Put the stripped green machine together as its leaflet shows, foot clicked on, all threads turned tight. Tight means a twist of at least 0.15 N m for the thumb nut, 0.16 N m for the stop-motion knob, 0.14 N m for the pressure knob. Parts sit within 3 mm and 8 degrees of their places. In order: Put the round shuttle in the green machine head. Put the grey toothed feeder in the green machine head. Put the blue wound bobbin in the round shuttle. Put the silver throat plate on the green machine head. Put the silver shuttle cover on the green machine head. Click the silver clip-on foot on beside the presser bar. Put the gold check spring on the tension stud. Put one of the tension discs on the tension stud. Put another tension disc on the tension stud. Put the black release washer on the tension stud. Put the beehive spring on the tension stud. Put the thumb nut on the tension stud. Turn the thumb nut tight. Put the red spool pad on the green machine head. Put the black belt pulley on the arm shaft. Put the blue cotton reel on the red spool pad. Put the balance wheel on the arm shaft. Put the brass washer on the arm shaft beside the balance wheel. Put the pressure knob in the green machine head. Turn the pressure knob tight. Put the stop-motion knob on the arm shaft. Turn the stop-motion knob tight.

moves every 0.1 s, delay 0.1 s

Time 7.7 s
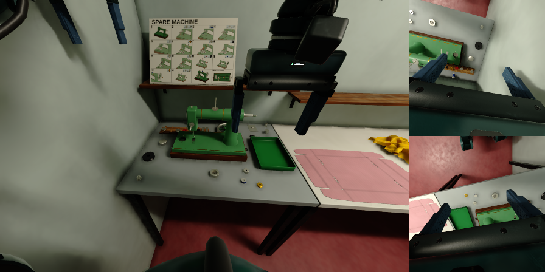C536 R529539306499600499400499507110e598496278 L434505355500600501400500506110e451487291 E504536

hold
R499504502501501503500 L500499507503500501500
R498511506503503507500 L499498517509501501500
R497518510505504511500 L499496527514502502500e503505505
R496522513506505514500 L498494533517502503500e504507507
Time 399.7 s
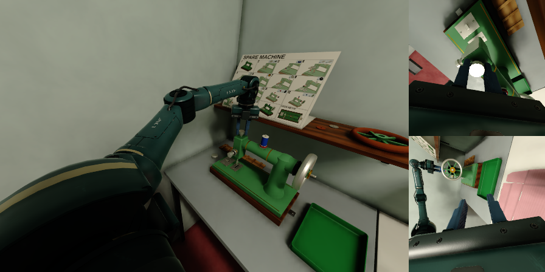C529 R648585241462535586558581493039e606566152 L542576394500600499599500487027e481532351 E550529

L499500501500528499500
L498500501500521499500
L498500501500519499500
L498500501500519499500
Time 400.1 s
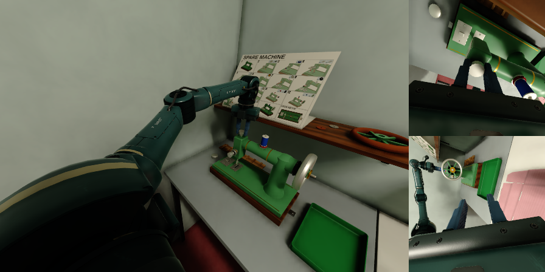C529 R648585241462535586558581493039e606566152 L542576394501600499582499442027e481532351 E550529

L498500501500521499500
L498500501500534499500
L498500501500548499500
L498500501500555499500
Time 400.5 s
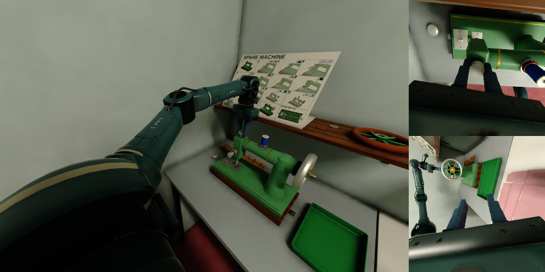C529 R648585241462535586558581493039e606566152 L542576394501600499555499417027e481533351 E550529

L498500501499557499500
L497500502499558499500e500498500
L497500502500558500500
L497500502500557500500
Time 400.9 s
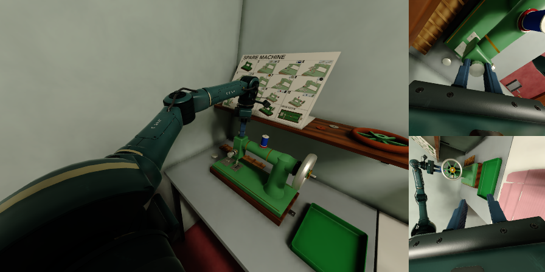C529 R648585241462535586558581493039e606566152 L542577393501600499466499406027e481533351 E550529

L498500503500554499500
L498500503500542499500
L498500503500528500500
L498500503501520500500
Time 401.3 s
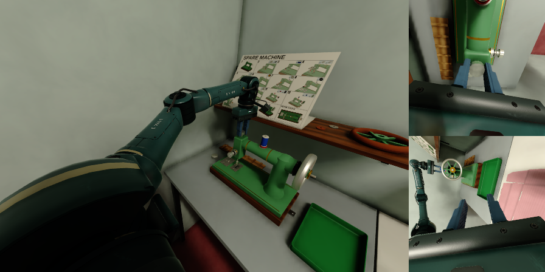C529 R648585241462535586558581493039e606566152 L542577393501600498414500449027e481534351 E550529

L498500503501519500500
L498500503501519500500
L498500503501521499500
L498500503501534499500
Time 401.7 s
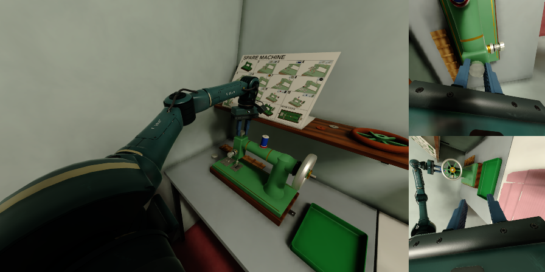C529 R648585241462535586558581493039e606566152 L542577393501600498404500471027e481534351 E550529

L499500503500548499500
L499500503500555499500
L499500503501553499500
L499500503501534499500
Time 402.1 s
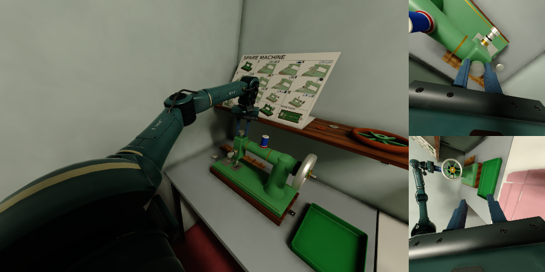C529 R648585241462535586558581493039e606566152 L542577393500600498406501534027e482534351 E550529

hold
L500500503500502499500
hold
hold
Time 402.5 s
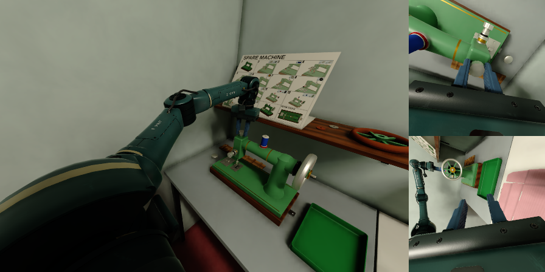C529 R648585241462535586558581493039e606566152 L542577393500600499421501561027e481535352 E550529

hold
L500501501500500500500
hold
hold
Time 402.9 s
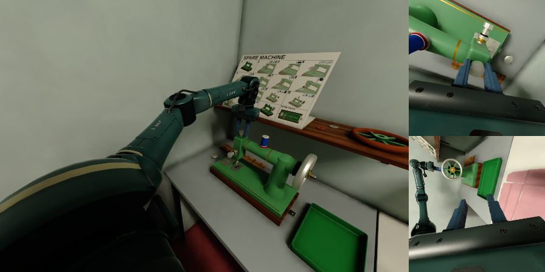C529 R648585241462535586558581493039e606566152 L542577393500600499421501561027e481535351 E550529

hold
L500500500500500500500
hold
hold
